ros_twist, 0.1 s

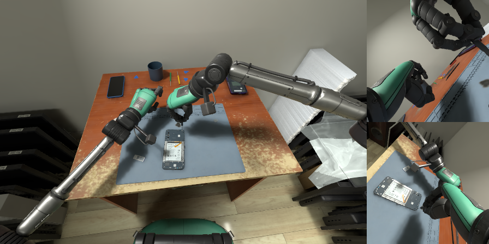R 470 8 848, 5 -8 -100, 14 99 -7, 0, tips 13 38 125, 21 48 122, 4 53 122, -9 33 67, -19 34 62. L 590 99 824, 73 -26 -63, -52 38 -76, 10, tips 17 -29 107, 18 -65 108, 6 -43 74, -10 -40 66, -21 -40 60. Base. Head 0 44. Camera 148 0 1257, 60 0 -80, 0 -100 0

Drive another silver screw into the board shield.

right_twist: {linear: {x: 0.000, y: 0.000, z: 0.000}, angular: {x: 0.00, y: 0.00, z: -0.49}}
right_gripper: {position: 0.000}
right_thumb: {thumb_x: 0.000, thumb_y: 0.000, thumb_z: 0.000}
right_index: {index_x: 0.000, index_y: 0.000, index_z: 0.000}
right_middle: {middle_x: 0.000, middle_y: 0.000, middle_z: 0.000}
right_ring: {ring_x: 0.000, ring_y: 0.000, ring_z: 0.000}
right_little: {little_x: 0.000, little_y: 0.000, little_z: 0.000}
left_twist: {linear: {x: 0.000, y: 0.000, z: 0.000}, angular: {x: 0.00, y: 0.00, z: 0.00}}
left_gripper: {position: 0.010}
left_thumb: {thumb_x: 0.000, thumb_y: 0.000, thumb_z: 0.000}
left_index: {index_x: 0.000, index_y: 0.000, index_z: 0.000}
left_middle: {middle_x: 0.000, middle_y: 0.000, middle_z: 0.000}
left_ring: {ring_x: 0.000, ring_y: 0.000, ring_z: 0.000}
left_little: {little_x: 0.000, little_y: 0.000, little_z: 0.000}
cmd_vel: {linear: {x: 0.000, y: 0.000}, angular: {z: 0.00}}
head: {pan: 0.00, tilt: 0.00}
